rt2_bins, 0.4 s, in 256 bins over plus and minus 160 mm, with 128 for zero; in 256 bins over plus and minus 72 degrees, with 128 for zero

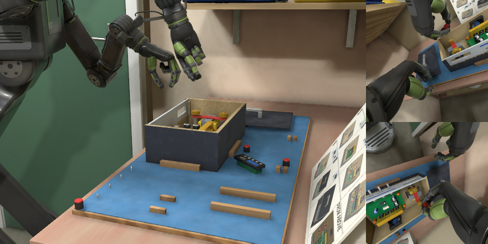R 496 -120 195, 38 -59 -72, 11 80 -59, 8, tips 14 35 124, 24 57 126, 7 60 126, -10 43 56, -22 42 51. L 421 40 137, 17 -4 -98, -97 17 -18, 18, tips 15 -31 124, 24 -63 126, 6 -63 125, -10 -40 66, -22 -39 59. Base. Camera 384 -1222 390, 7 95 -29, 100 -7 -1

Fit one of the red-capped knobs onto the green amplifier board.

0 94 100 127 107 119 148 255 128 128 128 128 128 128 128 128 128 128 128 128 128 128 128 128 128 128 128 128 128 208 128 128 128 128 128 128 128 128 128 128 128 128 128 128 128 128 128 128
